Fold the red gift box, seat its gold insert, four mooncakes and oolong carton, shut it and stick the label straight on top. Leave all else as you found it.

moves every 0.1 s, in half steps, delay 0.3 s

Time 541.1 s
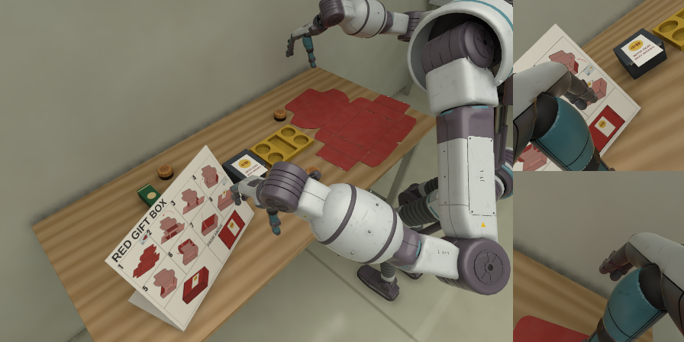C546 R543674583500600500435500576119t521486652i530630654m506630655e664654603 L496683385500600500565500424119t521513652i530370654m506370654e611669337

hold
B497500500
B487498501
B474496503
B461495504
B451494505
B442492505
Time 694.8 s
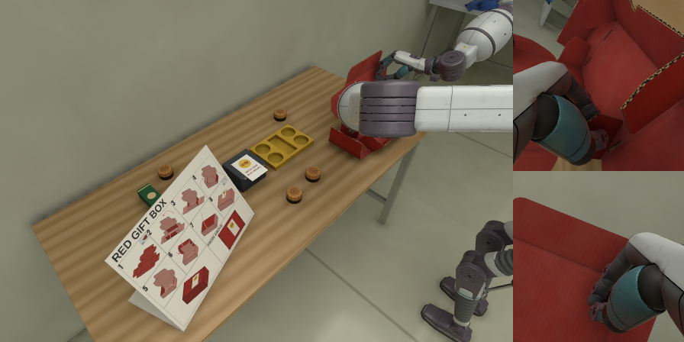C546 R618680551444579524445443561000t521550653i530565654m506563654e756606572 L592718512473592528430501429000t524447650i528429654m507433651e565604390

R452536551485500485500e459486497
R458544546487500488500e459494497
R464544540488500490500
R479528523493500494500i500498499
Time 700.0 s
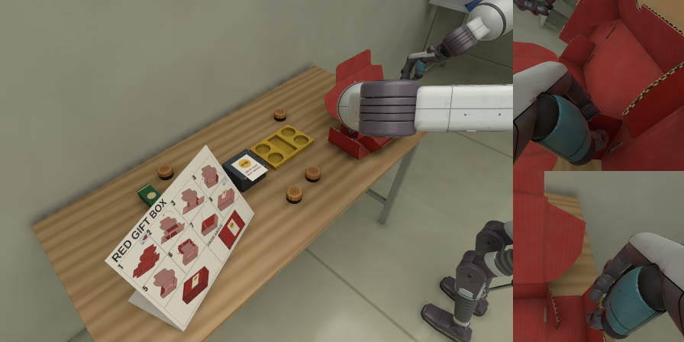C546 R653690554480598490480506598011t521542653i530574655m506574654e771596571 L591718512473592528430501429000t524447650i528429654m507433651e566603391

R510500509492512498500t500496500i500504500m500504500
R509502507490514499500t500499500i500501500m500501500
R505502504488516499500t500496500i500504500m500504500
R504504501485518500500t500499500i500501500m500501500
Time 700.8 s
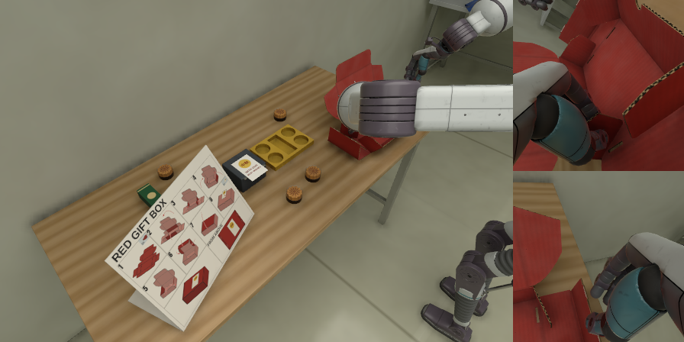C546 R657689555478596483497517599023t521537653i530579655m506579654e774596571 L591719512473592528430501429000t524447650i528429654m507433651e566603391

R504504499482520499500t500496500i500504500m500504500
R505506497481520501500t500499500i500501500m500501500
R505506497483520501500t501496500i500504500m500504500
R504506499483520501500t501499500i500501500m500501500
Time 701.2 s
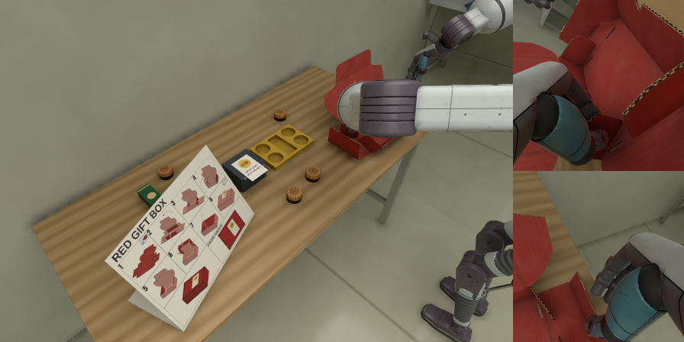C546 R658689554474593473513531594029t521533653i530583655m506583654e775597571 L591719512473592528430501429000t524447650i528429654m507433651e566603391

R502504499482520499500t500496500i500504500m500504500
R502504499482520499500t500499500i500501500m500501500e508500500
R504504499481520501500t500496500i500504500m500504500
R504504499483518501500t500493500i500506500m500506500
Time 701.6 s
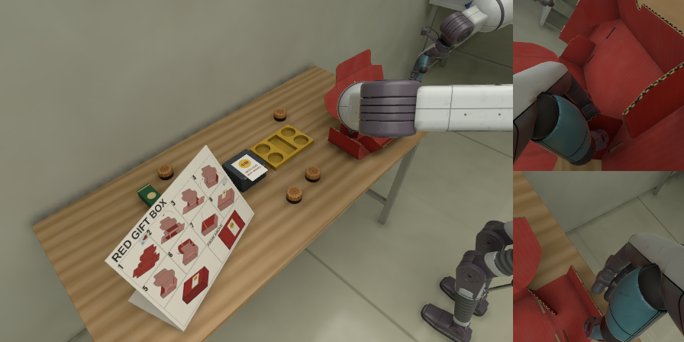C546 R659690553469589467524541588035t521531653i530586655m506586655e777598571 L591718512473592528430501429000t524447650i528429654m507433651e566603391

R502504501489512501500t500490500i500509500m500509500
R499504502496504499500t500489500i500510500m500510500
Rt500489500i500511500m500511500
Rt500489500i500511500m500511500
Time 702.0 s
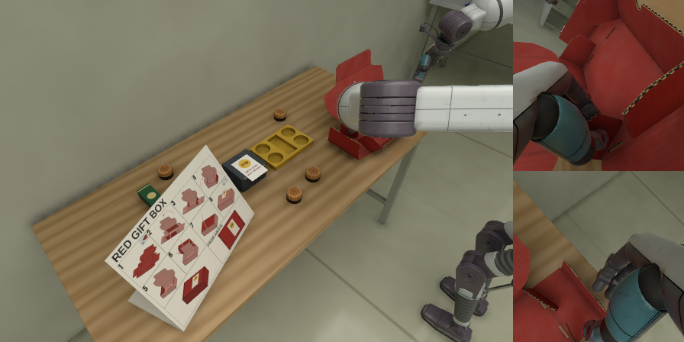C546 R660690551463584461535552578046t521525653i530592655m506592655e779599570 L591718512473592528430501429000t524447650i528429654m507433651e566604391

Rt500491500i500508500m500508500
hold
hold
R499504502
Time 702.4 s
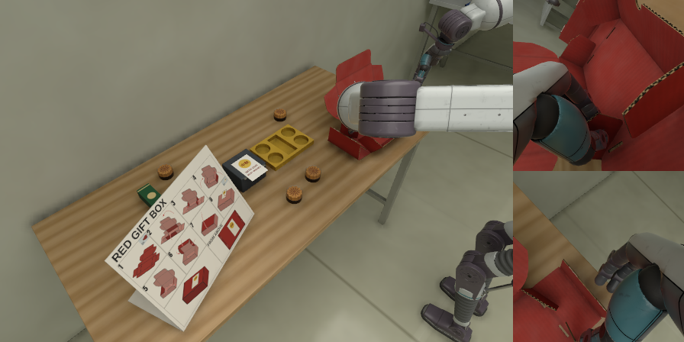C546 R660690551463584460536552578074t521511653i530606655m506605655e779599570 L591719512473592528430501429000t524447650i528429654m507433651e566604391

hold
hold
hold
R497542495498502499500e491512502
R499578489498504501500t500499500i500501500m500502500e483528501
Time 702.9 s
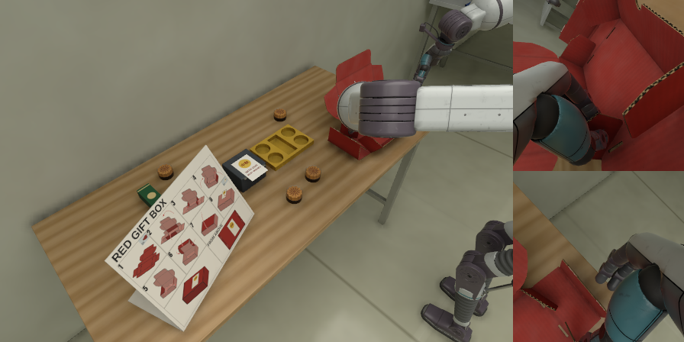C546 R661690551463584460536552578080t521508653i530608655m506608655e779599570 L591718512473592528430501429000t524447650i528429654m507433651e566604391

R498592485496502501500i500502500
R497576489495502505500
R494560492492500506500t500497500i500503500m500503500
R495550495490500507500t500498500m500502500
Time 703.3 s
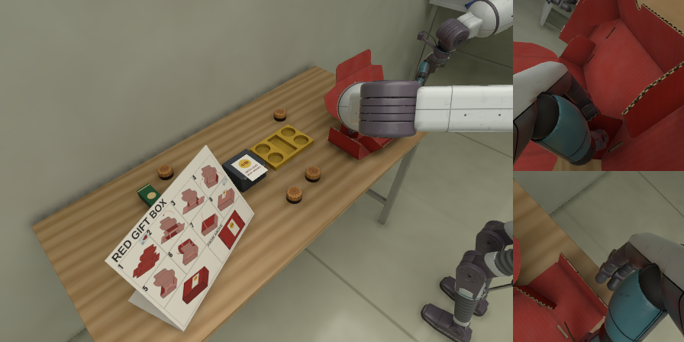C546 R660702549462583460537554576082t521507653i530609655m506609655e777604571 L592719512473592528430501429000t524447650i528429654m507433651e566604391

R492542498488498507500t500495500i500504500m500504500
R492538498488498507500e502516499
R494526498t500498500
R498514499498500501500
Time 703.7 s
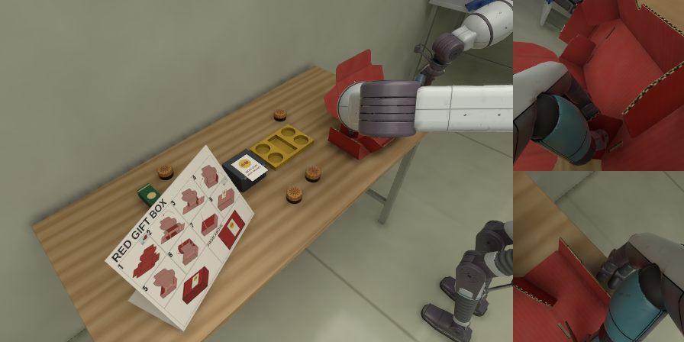C546 R659711547459579455534559573086t521505653i530611655m506612655e777609570 L592719512473592528430501429000t524447650i528429654m507433651e566604391

Rt499507501
R498506501t499508501
Rt499509501
R490506493t499510501
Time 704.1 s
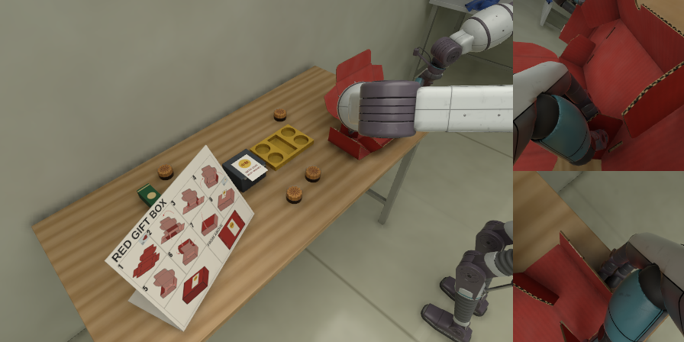C546 R659714547457575450532564570098t522496653i530614655m506614655e778611570 L592719512473592528430501429000t524447650i528429654m507433651e565604391

R483506487t499511501
R483504481t498511501
R489498480t498512501
R496490478
R499482475t498509501
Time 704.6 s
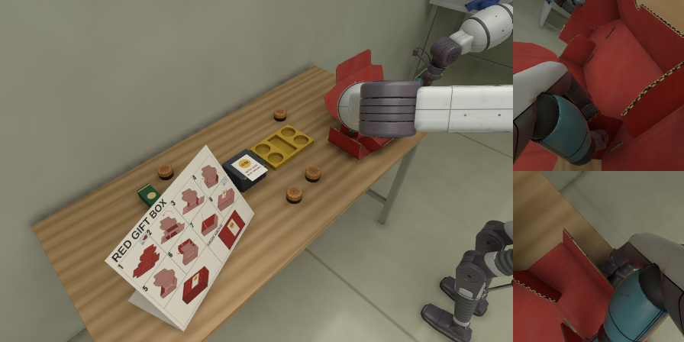C546 R657714545457575450531565570097t522497653i530614655m506614655e776611570 L592719512473592528430501429000t524447650i528429654m507433651e565604391

R499474475t500498500i499495500
R497472474t501494500e498484501
R497482482t501493499i500495500
Ri500496500
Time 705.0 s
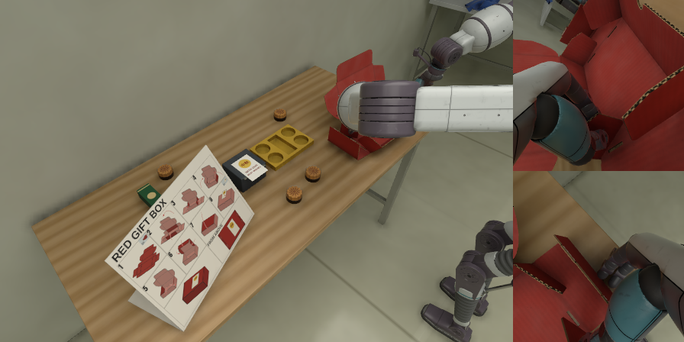C546 R657712541457576451532564570087t520509654i530618654m506614655e775611570 L592718513473592528430501429000t524447650i528429654m507433651e565604390

hold
hold
Ri500498501
R496502505498502499500t500502500i500497501m500498500
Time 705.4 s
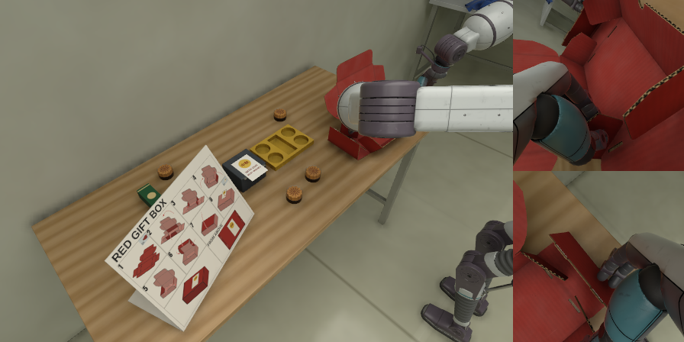C546 R657708537457576451532563571092t521502653i530614654m506614655e775609571 L592719512473592528430501429000t524447650i528429654m507433651e566604391

R498500522499510498500t500504501m500499500
R499498541499520496500t500509501i500493500m500498500
R497498547502522494500t501519500i500487500m500495500
R494500544504520493500t501521499i500486499m500493499
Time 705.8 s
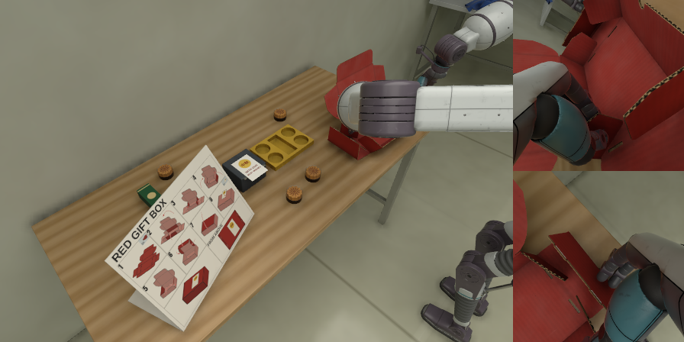C546 R657708538457576451533563570090t521503653i529612655m506613655e775609571 L592719513473592528430501429000t524447650i528429654m507433651e565604391

R487502538506516493500t501518498i500488499m500491499
R484504533507514496500t499492500i501504500m500499500e479494502
R484506529507514496500m500499501e474494503
R484506529507512496500t499489500i500506500e472496503
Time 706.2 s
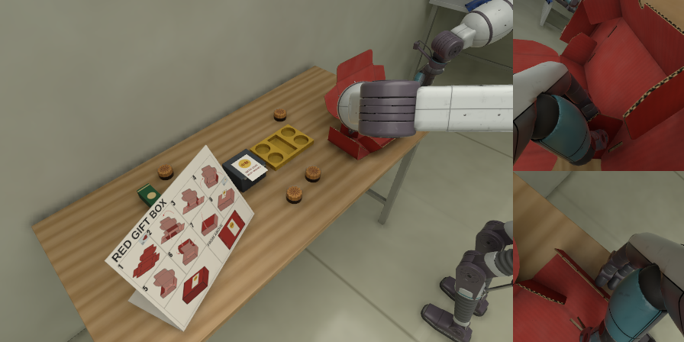C546 R656707546454578458544561566064t522520653i529600655m506608654e774608571 L592719513473592528430501429000t524447650i528429654m507433651e566604391

R484510527508512494500t500497500i500501500m500498500
R485514525510512493500t500503500i500498500
R487526517511510491500i500496500m500495500
R489536511511508491500t500504500i500495500m500495500
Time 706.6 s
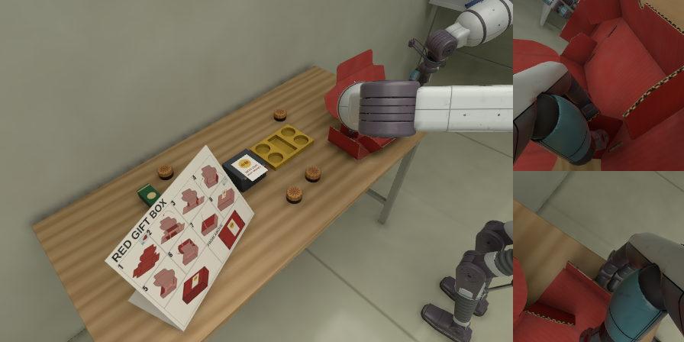C546 R654707552452581467552557564070t521514653i530603655m506605655e770608571 L592719513473592528430501429000t523447650i528429654m507433651e565604391

R488542505510506488500t500503500m500495500
R487542501510506488500m500499500
R484536498509506490500t501510499i500494499m500497499e449510496
R482528491508504492500t500499500i500501500m500500499
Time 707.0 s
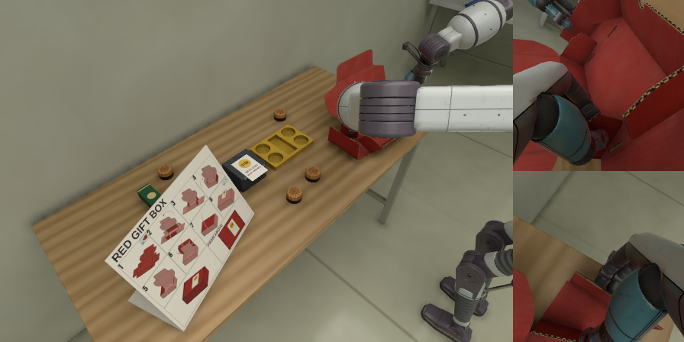C546 R651713556455587477560548564062t521517653i530598655m506600655e760610571 L592719513473592528430501429000t524447650i528429654m507433651e565604391

R479516488506502493500m500501500
R480512484504502495500m500501501
R481508486t499492500
Rt500490500
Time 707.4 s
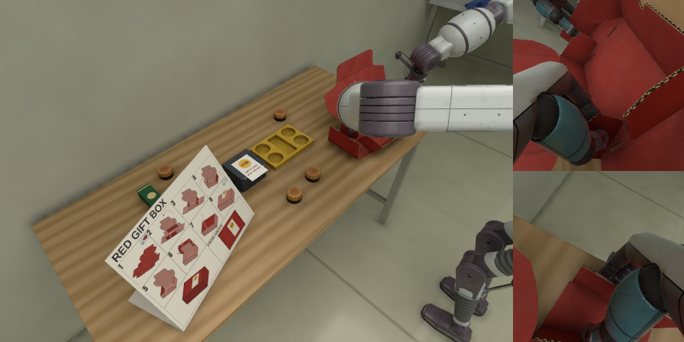C546 R649718556460590483565541564053t522523653i530595654m506598654e752612571 L592718513473592528430501429000t524447650i528429654m507433651e566603391

Rt500489500
Rt500487500
Rt500487501m500501501
Rt500487501
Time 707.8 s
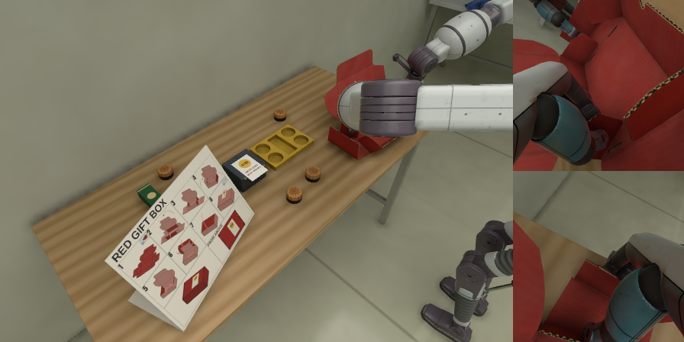C546 R648719555461591485566539564055t521524653i530599655m506598654e749613570 L592718513473592528430501429000t524447650i528429654m507433651e566604391

Rt501487500
Rt501495500
R488506492498498501500t501503500i500496500m500499500
R486506492t501511499i500492500m500497500
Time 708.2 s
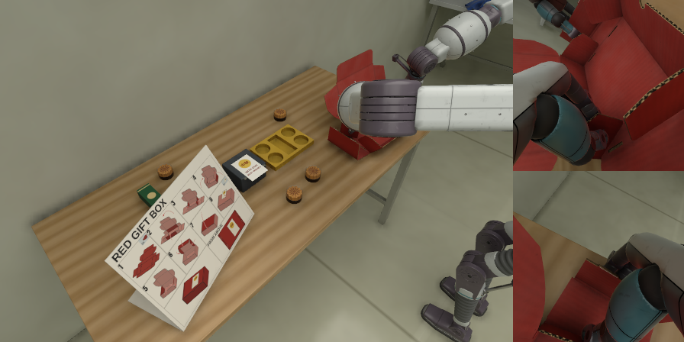C546 R648719555462591485567538564057t521521653i530599655m506598654e749613570 L592718513473592528430501429000t523447650i528429654m507433651e566604391

R486504492501500498500t502521496i500485498m500492498
R486500492506502493500t502517497m500493499
R484496489509502490500t500508498m500492499
R484492489510502488500t499497502i500494500m500494500
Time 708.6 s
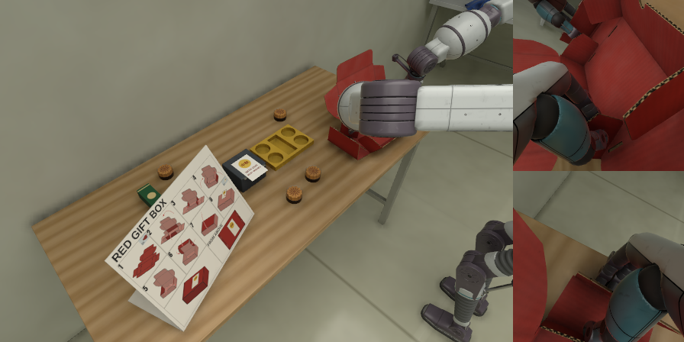C546 R647719554462591485567538564044t522532652i530596655m506597654e748613570 L592719513473592528430501429000t523447650i528429654m507433651e566604391

R484490489510502488500t499490502i500497500m500496500
R486492490507500490500t499491502i500498500e460488495
R488496492504500495500
hold
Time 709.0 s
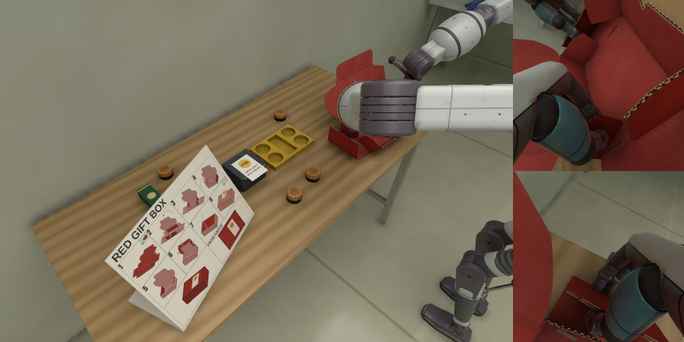C546 R646718553469595492570529565036t522538651i530593654m506596654e742612569 L592718513473592528430501429000t523447650i528429654m507433651e566604391

Rt500496501i500495499m500494499
hold
Rt500496501i500496500
R492504498t500494501 L501522496e502516501
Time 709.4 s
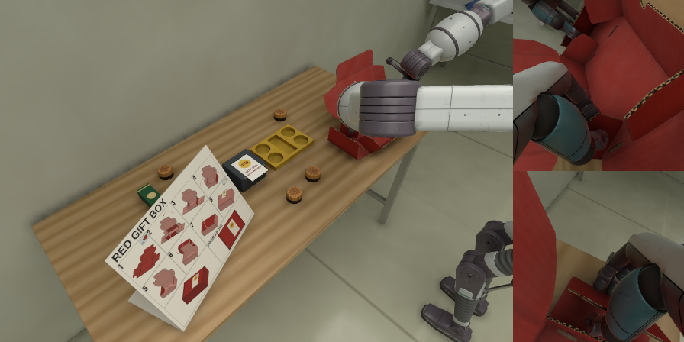C546 R646717553472596495571524566037t522537651i530593654m506596655e737611569 L592718513473592528430501429000t523447650i528429654m507433651e565604391

R496506499498498501500t500490502i500499501m500495500 L501516496e502520494
R498508501t500485502i500502500m500498500 L501512496e500520492
R498508501497500503500t500488502i500499500m500496500 L503508497e500518492
R499506502t500487501i500503500m500500499 L502506499e500514494
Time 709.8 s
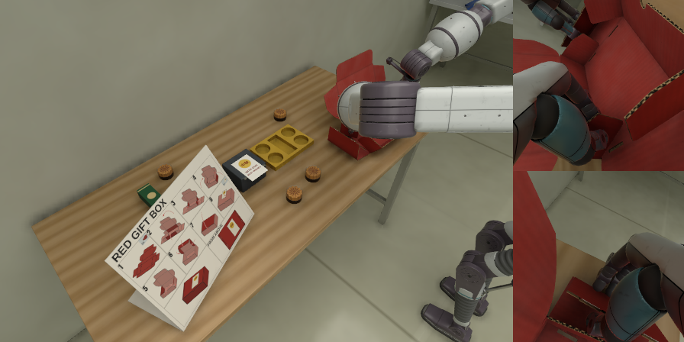C546 R646717553472596494571525566037t521536652i530592655m506595655e738610569 L591718512473592527430500429000t524447650i528429654m507433651e566605389

R501504502497500503500t501492500i500499500m500497499 Le501506498
R505506504t501491499i500503500m500500499
R505506504t500495500i500501500m501499500
R505508504498498501500t500496500i500505500m501503500
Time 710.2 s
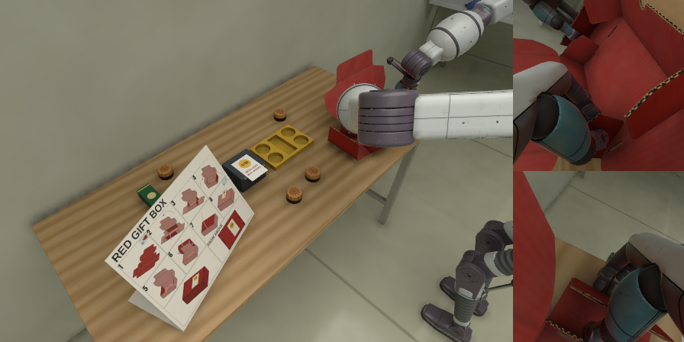C546 R646718553471595493571526566052t521522654i530594655m505595655e739611569 L591718512473593527430500429000t524447650i528429654m507433652e565607388

R505508504497498503500t500499500
R507506506497500503500t500497500i500507500m500507500
R507506506t500495500i500507500m500508500
Ri500505500
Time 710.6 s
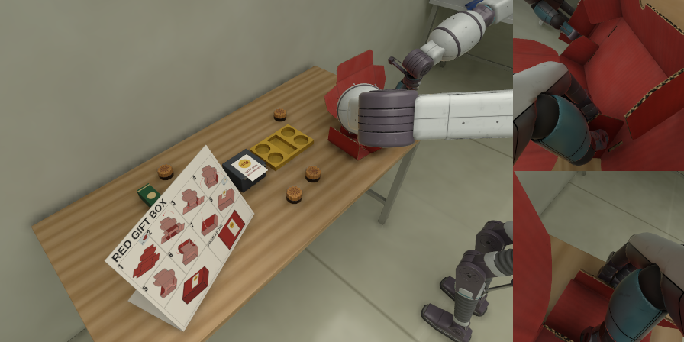C546 R647718554469595491570529566061t521516653i530598655m506597654e742611570 L591718512473593527430500429000t524447650i528429654m507433652e565607388

R502504501 L502508501
Rt500499500 L502512501
L502518501
L502524501
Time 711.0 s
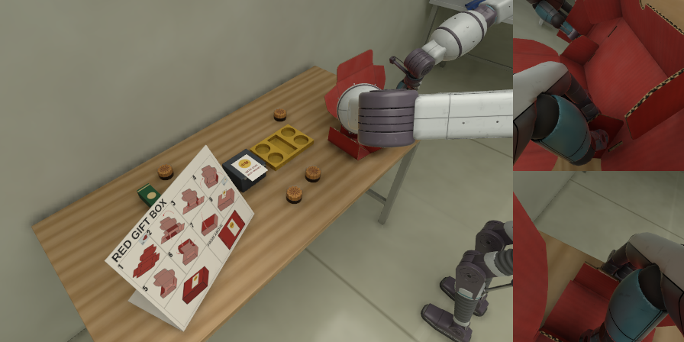C546 R648719555468594491570530565072t521512653i530604655m506604654e744611570 L591718512473593527430500429000t524447650i528429654m507433652e565607388

L502526499
L501528498
hold
hold
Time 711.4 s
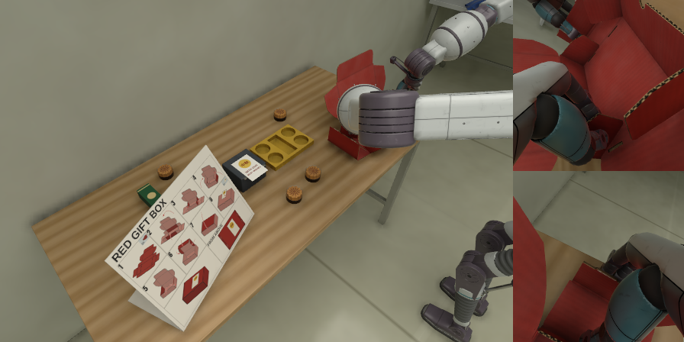C546 R648719555468594491570530565072t521512653i530604655m506605654e744611570 L592718512473592527430501429000t524447650i528429654m507433651e566608388

R504498501492496508500t500497500i500502500m499502500
R509494498485492517500
R515492498480492519500t500493500i500505500m500505500
R515492498480492519500t500498500i500501500m500501500
R513492499479490521500t500496500i500504500m500504500e576496503
